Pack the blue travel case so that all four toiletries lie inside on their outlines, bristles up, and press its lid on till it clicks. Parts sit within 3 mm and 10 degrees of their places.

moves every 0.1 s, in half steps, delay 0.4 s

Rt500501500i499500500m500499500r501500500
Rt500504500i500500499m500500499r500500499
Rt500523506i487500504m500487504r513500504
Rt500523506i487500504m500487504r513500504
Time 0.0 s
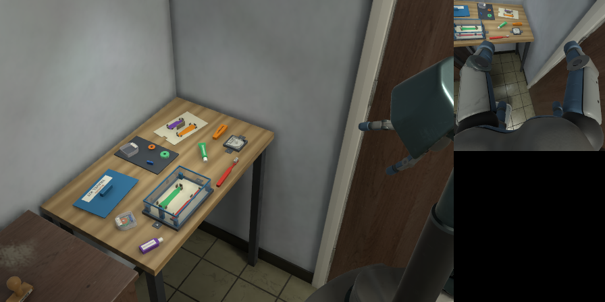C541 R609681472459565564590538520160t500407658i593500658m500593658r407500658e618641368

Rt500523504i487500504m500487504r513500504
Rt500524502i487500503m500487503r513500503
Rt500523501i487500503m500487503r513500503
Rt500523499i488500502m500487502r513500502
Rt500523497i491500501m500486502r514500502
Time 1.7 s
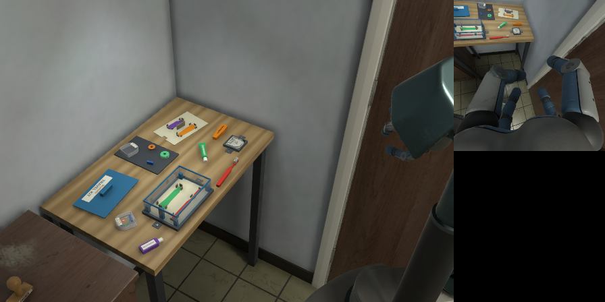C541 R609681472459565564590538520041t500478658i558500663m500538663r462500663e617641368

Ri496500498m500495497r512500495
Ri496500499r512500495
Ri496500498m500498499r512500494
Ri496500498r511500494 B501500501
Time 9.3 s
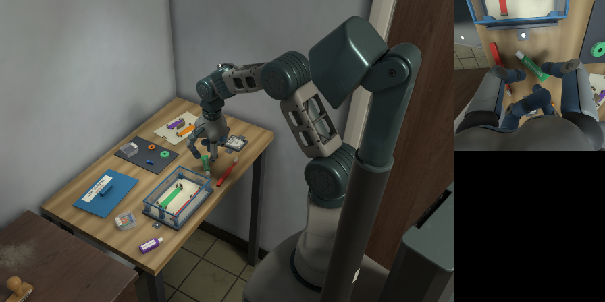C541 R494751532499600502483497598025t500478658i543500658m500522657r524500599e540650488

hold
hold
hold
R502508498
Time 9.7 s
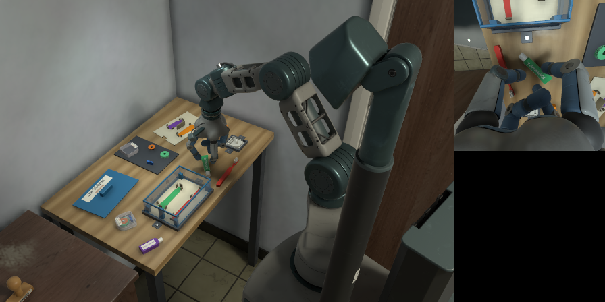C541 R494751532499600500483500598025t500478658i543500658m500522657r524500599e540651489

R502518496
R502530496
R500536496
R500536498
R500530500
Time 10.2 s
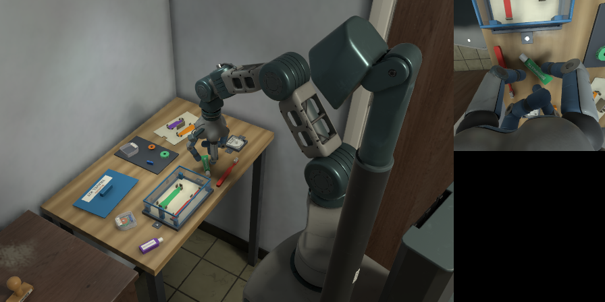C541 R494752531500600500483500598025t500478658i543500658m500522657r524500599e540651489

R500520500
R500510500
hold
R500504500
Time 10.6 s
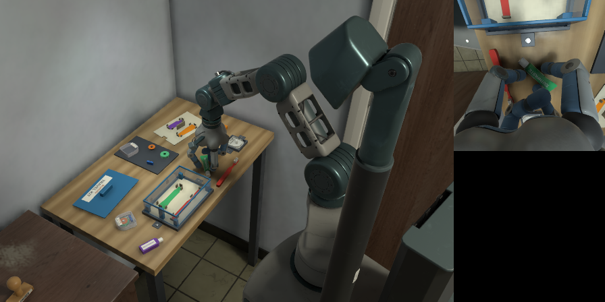C541 R494760531500600500483500598025t500478658i543500658m500522657r524500599e538654491

hold
hold
R500502500t500499501
R500498500m500501501
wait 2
Rm500499500
Rt500500499m500499499
Rt500501499
Ri494500500
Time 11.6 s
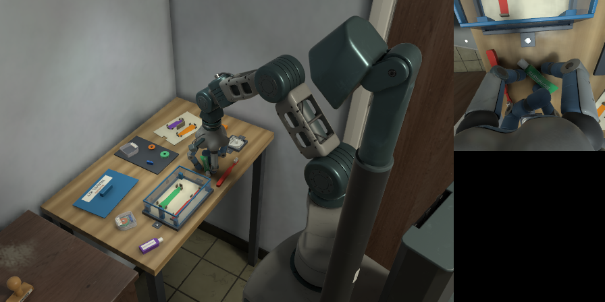C541 R494761531500600500483500598025t500478657i543500658m500522658r524500599e537654491

hold
Ri494500500
Ri494500500
Ri494500500
hold
Ri493500499
Rt500500501i492500499m500501501
Rt500499501i491500498
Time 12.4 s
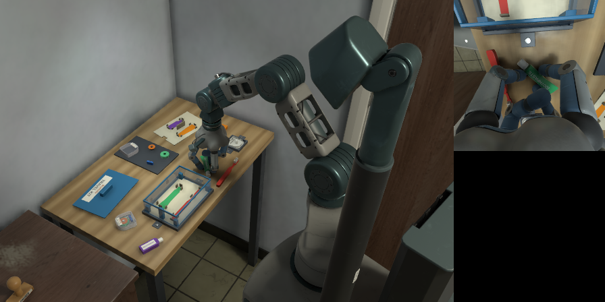C541 R494761531499600500483500598025t500478657i537500658m500522657r524500599e537654491

Ri491500497m500502501
hold
Rt500499500
hold
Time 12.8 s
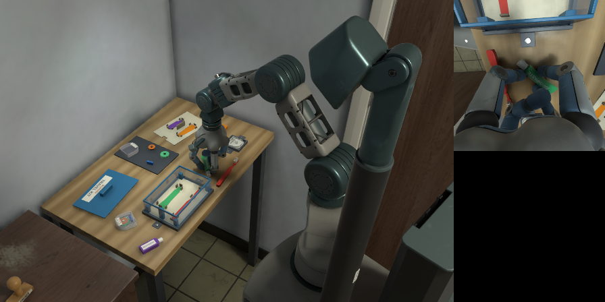C541 R494761531499600500483500598025t500478657i534500658m500522657r524500599e537654491

R500498500
R500492500
R500482498500498500500
R498470496504490502500
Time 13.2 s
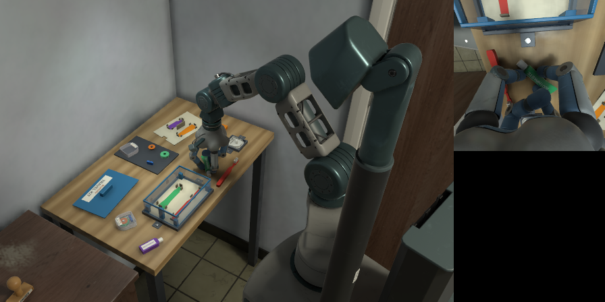C541 R494761531499600500483500598025t500478658i533500658m500522658r524500599e537654491

R494460492508480504500
R488454486514464506500
R484452480520448510500
R480454476528434510500
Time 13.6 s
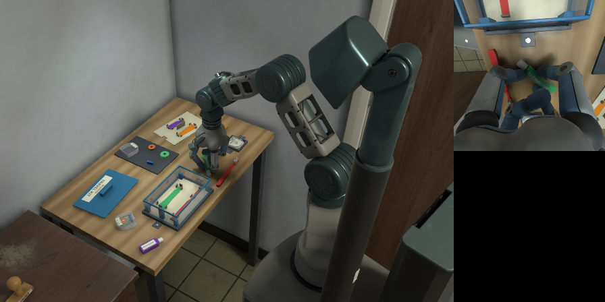C541 R494758531499600500481500598025t500478658i533500658m500522658r524500599e539652489

R478456472534424508500
R474460470536422504500
R474466470536422500500
R474474470534420492500
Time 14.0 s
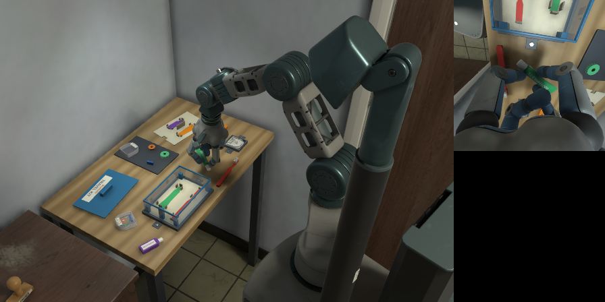C541 R491750528494599509459489590025t500478658i533500658m500522658r524500599e543647483

R472482470530418486500
R470492470526416480500
R470498470524416478500e494502490
R470500468522416476500e492506492
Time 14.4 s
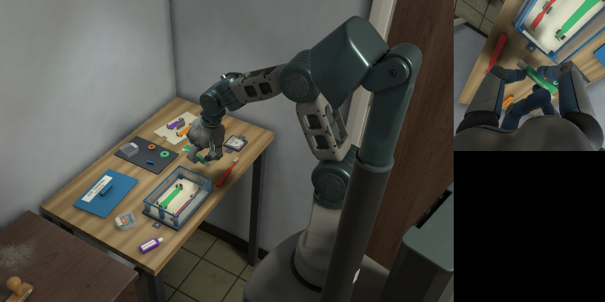C541 R486741523480594526419469550025t500478658i533500658m500522658r524500599e550641473

R470500468522416476500
R468500468520416476500
R466502466516420474500
R460506465504434472500
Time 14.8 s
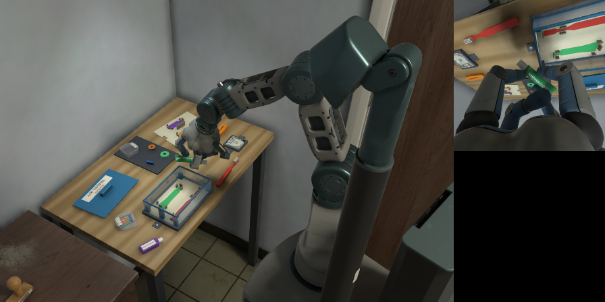C541 R479739516474592531404479480025t500478658i533500658m500522658r524500599e549640469

R453512461492450470500
R453518461478468468500
R456520463472484468500
R468516474478494476500
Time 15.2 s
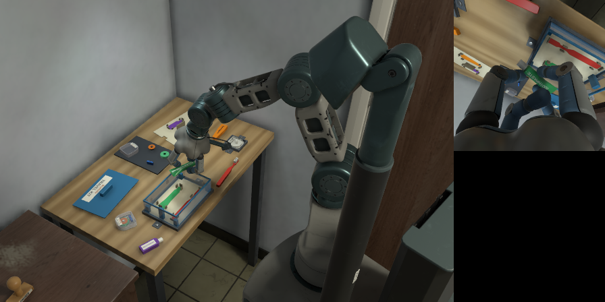C541 R473739510473592527426499433025t500478658i533500658m500522658r524500599e546641468

R480510484486498484500
R494502492492500492500
R496502496
hold
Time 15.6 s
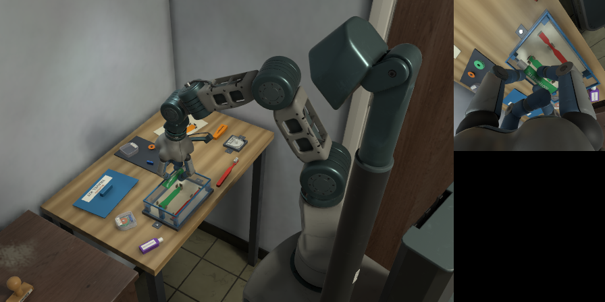C541 R464742501489599509447502416025t500478658i533500658m500522658r524500599e531645472

hold
R500500502498500500500
hold
R500500500
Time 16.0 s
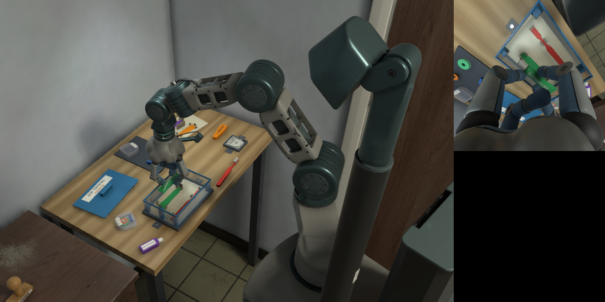C541 R461744499497600502448500415025t500478658i533500658m500522658r524500599e524648474

hold
hold
hold
R500506500
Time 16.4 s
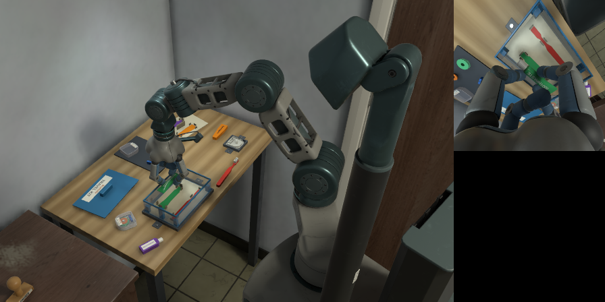C541 R461744499497600501447500415025t500478658i533500658m500522658r524500599e524648474

R502514500
R500526500
R500534500502500500500
R496536500
R496532500
R496528502
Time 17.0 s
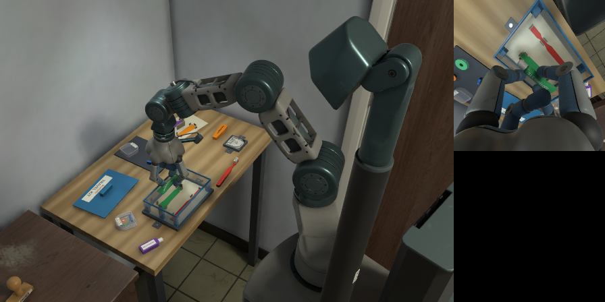C541 R461745499497600502447500415025t500478658i533500658m500522658r524500599e524649474

R498524502
R500520500
R500516500
R500512500
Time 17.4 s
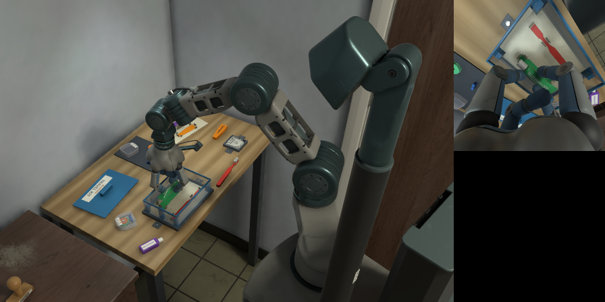C541 R461752499497600502448500415025t500478658i533500658m500522658r524500599e521651475

R500508500
R500504500
hold
hold
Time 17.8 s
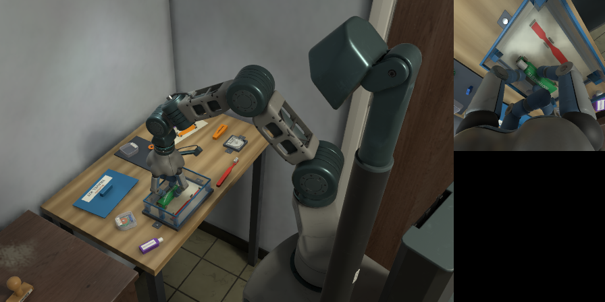C541 R460757499497600502447500415025t500478658i533500658m500522658r524500599e519653476

hold
Rt500500499i506500500m500500499
hold
Ri505500499
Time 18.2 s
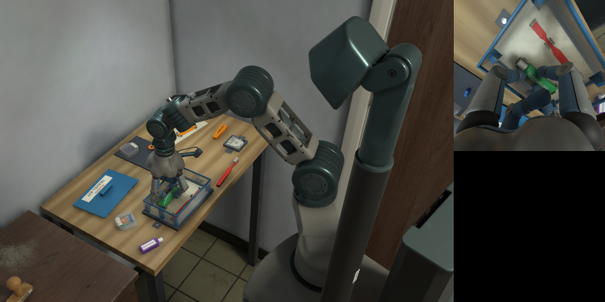C541 R460758499497600502447500415025t500478658i533500658m500522658r524500599e519653476

Ri503500500
Rt500500501i501500500
Rm500500501
hold
hold
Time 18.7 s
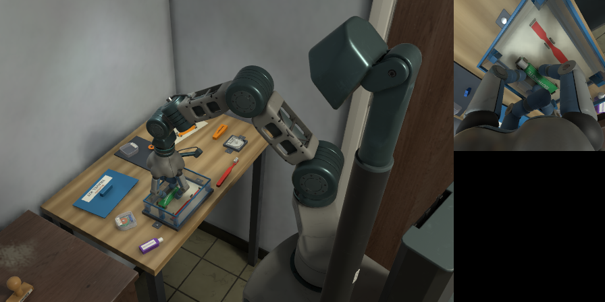C541 R460758499497600502447500415025t500478657i538500658m500522657r524500599e519653476

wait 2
R500498500
R500494500
R500488500
R502476498
R506464498
R510452498502506502500e530486492
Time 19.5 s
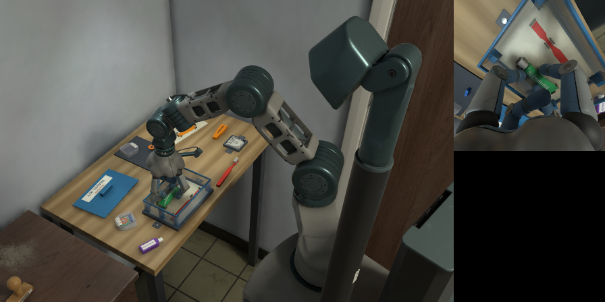C541 R460758499497600502447500415025t500478658i539500658m500522658r524500599e519653476

R514446500504514506500e542478487
R522448504508530514500
R530460508512546520500
R536476512514560530500
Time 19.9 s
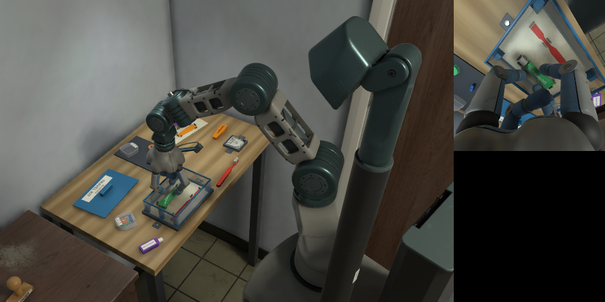C541 R461752499497600503447501415025t500478658i539500658m500522658r524500599e521651475

R542488513514570538500
R546494515511576542500
R546494515505578544500
R546496517495578540500
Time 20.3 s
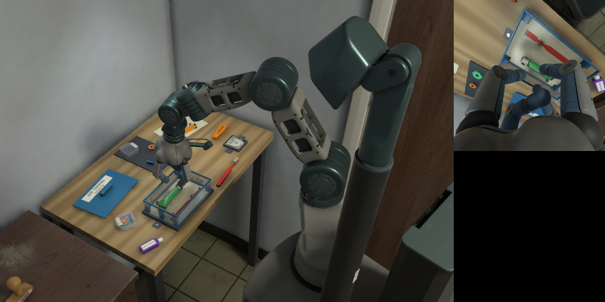C541 R466742500487598512427499431025t500478658i539500658m500522658r524500599e532645471

R548498519486580536500
R548500521478584532500
R550500521474586530500
R550500521472586528500
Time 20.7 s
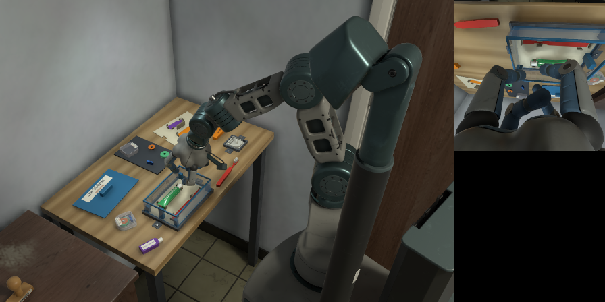C541 R475741504469590530405475479025t500478658i539500658m500522658r524500599e547640465

R550502521472586526500
R548504521472584524500e524502502
R548508521470584520500e520504506
R544514521464580514500e508508516
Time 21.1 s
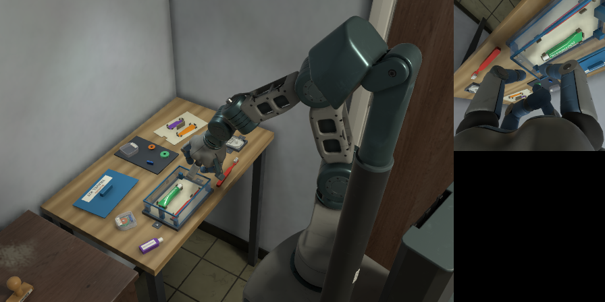C541 R485741508469588536420455540025t500478658i539500658m500522658r524500599e556638464

R542522521458578507500
R540530521456576499500
R538532521456574493500
R534530520460568489500
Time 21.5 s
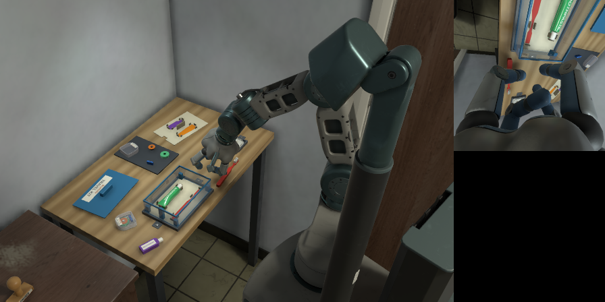C541 R496742513476591534467459585025t500478658i539500658m500522658r524500599e561638464

R528526518468558488500
R520518512480542490500
R512510506488524492500
R506504502494512496500
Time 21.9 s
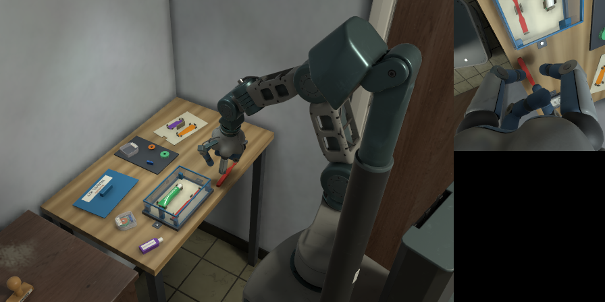C541 R504748517491599513519489598025t500478658i539500658m500522658r524500599e558640472

R502502502
R502502502500502500500
hold
R500500500
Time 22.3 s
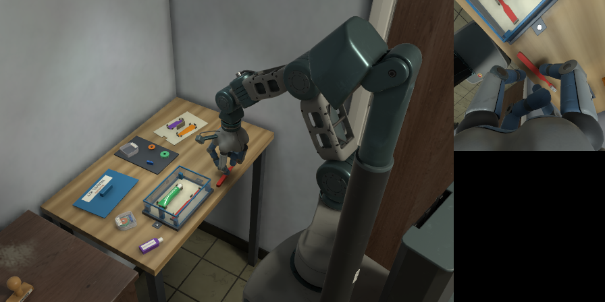C541 R508751518499600500544500590025t500478658i539500658m500522658r524500599e553644479

hold
hold
hold
R500508500
R500516500
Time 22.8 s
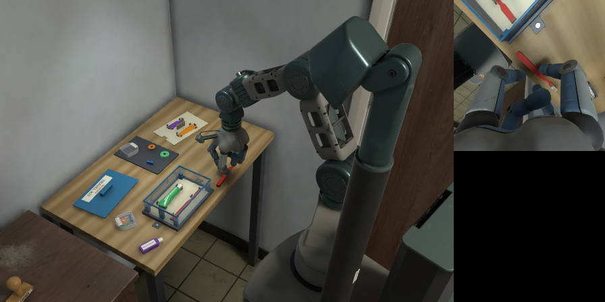C541 R509752519499600500545500589025t500478658i539500658m500522658r524500599e553644480

R500528500
R500534500500498498500
R500534500
R498526500500500500500
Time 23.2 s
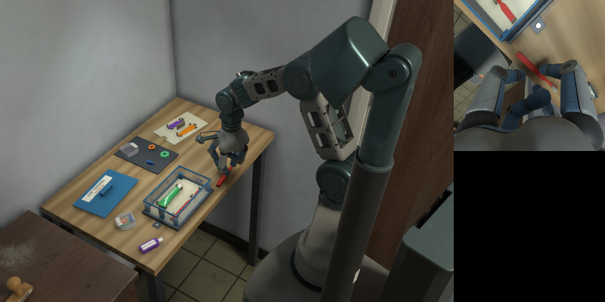C541 R509753518500600500545500589025t500478658i539500658m500522658r524500599e553644480

R500516500
R500510500
hold
hold
